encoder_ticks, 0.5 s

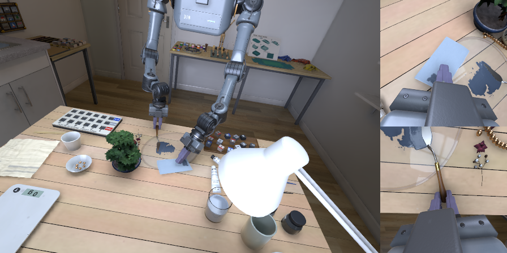R joints 10 6 -24 81 -40 -81 43, 449 -98 19, 11 -2 -99, 35 -94 5, 16. L joints 28 0 -12 45 -26 -33 -4, 653 82 21, 50 -38 -77, -61 -79 -1, 0. Torso joints 521. Base. Camera 1187 164 616, -80 -9 -59, -21 97 13
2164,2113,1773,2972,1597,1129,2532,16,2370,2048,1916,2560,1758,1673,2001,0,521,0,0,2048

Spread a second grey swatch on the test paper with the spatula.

2160,2102,1790,2989,1586,1104,2528,0,2370,2048,1916,2556,1759,1672,2000,0,521,0,0,2048
